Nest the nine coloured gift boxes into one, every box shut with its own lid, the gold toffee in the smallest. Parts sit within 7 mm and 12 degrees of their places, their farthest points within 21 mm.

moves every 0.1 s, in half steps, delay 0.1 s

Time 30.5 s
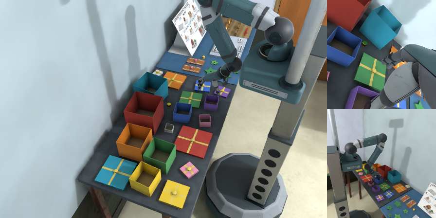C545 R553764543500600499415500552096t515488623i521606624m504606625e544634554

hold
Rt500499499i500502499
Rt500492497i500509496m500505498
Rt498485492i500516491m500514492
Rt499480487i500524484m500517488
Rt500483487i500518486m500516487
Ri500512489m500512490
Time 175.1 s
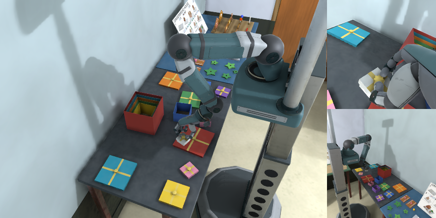C545 R514773470482593468408496540006t518532606i518561608m507544563e510647474

R539520599500538500500
R545520597500538500500
R550518590500538500500
R553518584500538500500
R559516579500538500500
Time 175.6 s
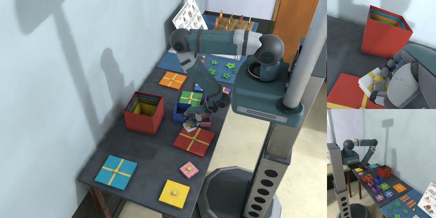C545 R525778494472593475427497569006t518532606i518561608m507544563e513658503

R562516574500538500500
R565516568500538500500
R564516561501538501500
R560516551500534500500
R552518542501530499500
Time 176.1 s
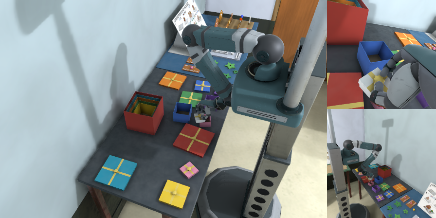C545 R540782512465593486455496589006t518532606i518561608m507544563e526668529

R540516531501522499500
R529514523501516499500
R515508511
R504504504500504500500
hold
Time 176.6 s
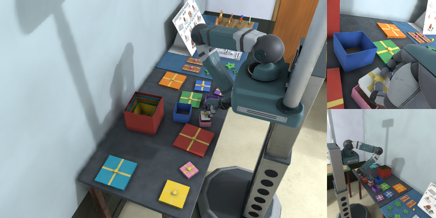C545 R548785518464593492469496595006t518532606i518561608m507544563e538674540

hold
R500514500503496497500
R499528499506494497500
R499534499
R499534499
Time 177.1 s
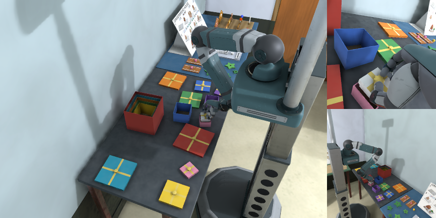C545 R548789518465593493467495594006t518532606i518561608m507544563e538676540

R501532499
R501526499
R500516500
hold
hold
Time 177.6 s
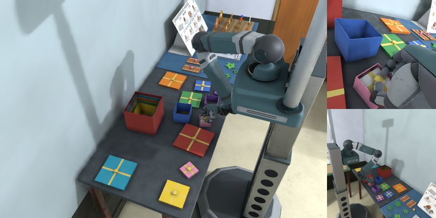C545 R548796518465593493467495594006t518532606i518561608m507544563e539682538

R500500500500500500500t501502499i501496498
R500496500t500501500i500499500
R500488500t500499500i500501500
R500482500t499496501i499503500
Rt499495501i499505500
R500496500t499497500m500499503
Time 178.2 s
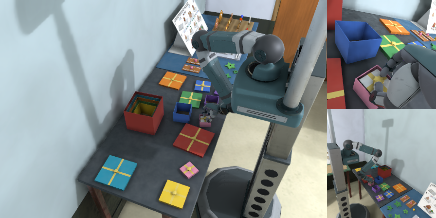C545 R548794518465593493467495594008t518531607i518562608m507544563e539681539

Ri500503500m500500506
Rt500500499m500498507
R500498500t500495499i500505499m500500506
R497488494501496499500t499493501i499506500m499500505
R494476484501490499500t499494501i499505500m499501504
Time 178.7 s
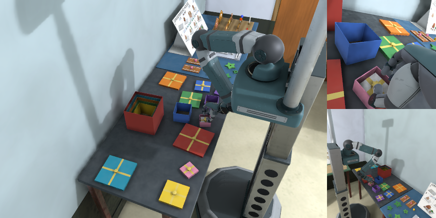C545 R548793518465593493467495594013t517527606i517567608m507543570e538680539

R490476471500484497500t499497500
R483484461502476496500
R480494451503470494500t500500499
R477498445504466496500
R479500441504464496500
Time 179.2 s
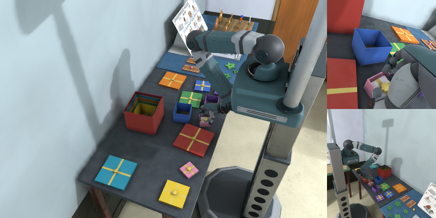C545 R545789510469594489451494587022t516521606i517572608m506544574e530677531

R479502441504462496500
R477504442503462494500
R476504441502464496500
R476502441503462497500
R476502441504462496500
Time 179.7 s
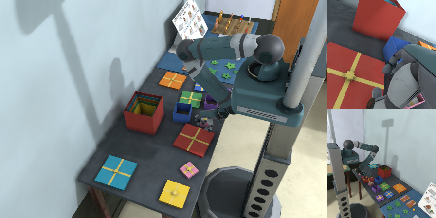C545 R539789495478596483425494566022t516521606i517572608m506544574e518677511

R476502441504462496500
R476502438504462499500
R477502437504462499500
R476502435506462497500
R473502432506462497500
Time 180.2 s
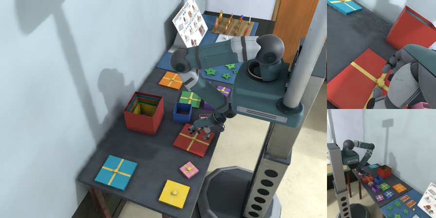C545 R534790479487597482407494536022t516521606i517572608m506544574e512674488

R473502429506462497500
R472502425507460499500
R472502422507460499500
R470502419507462499500
R470504417507462499500
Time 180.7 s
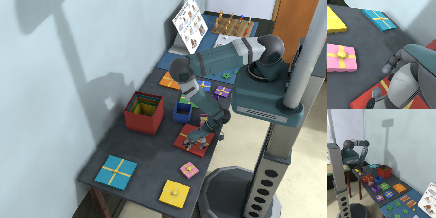C545 R527791461494599485400494501022t516521606i517572608m506544574e511667464

R471502421507466499500
R475502428506470500500
R480502442504478502500
R486500458503484500500
R495500477
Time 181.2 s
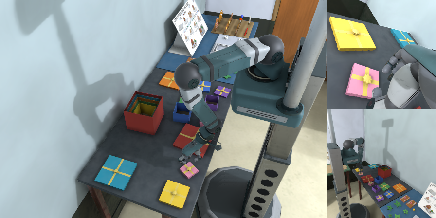C545 R520792442498599490404495472022t516521606i517572608m506544574e516659446

hold
R500500497
hold
hold
hold
R499518501t501505500i501495500
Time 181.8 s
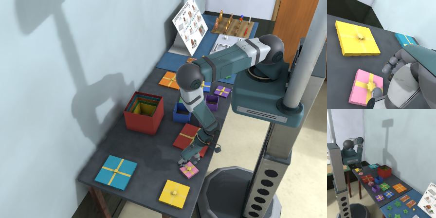C545 R519792439499600490405496469022t516521606i517572608m506544574e517658444

R499536501
R500544503i501495500
R499540501i500495500
R500524500t500502500i500495500
Rt499497500i500495500
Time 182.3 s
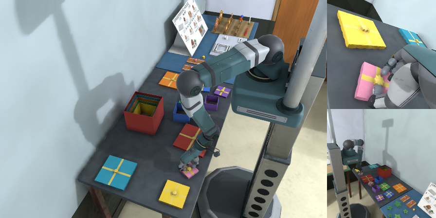C545 R519801439499600491405496469014t517526606i517566608m506544574e517666444

Ri501494499
Rt500496500i501494499
Ri501495500
Ri500495500
Ri499500500
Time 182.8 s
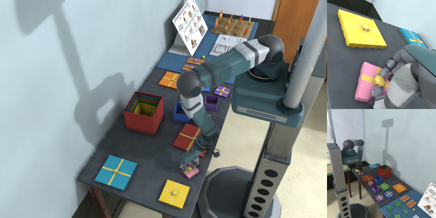C545 R519801439499600490405496469014t517523606i519559608m506544574e518667444

Rt500504500i500498499m500500499
Rt500506499i501497498m500500497
hold
Rt501504499i501496498m500500497
Ri500495498m500500497
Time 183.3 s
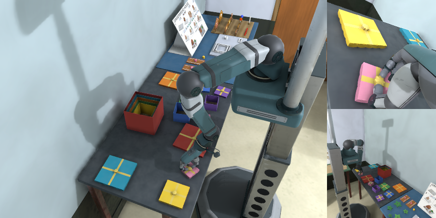C545 R519801439499600491405496469008t517527606i519557607m506544571e518667444

Rt500503499m500500497
Rm500500497
Ri501495498m500500497
hold
Rm500500497
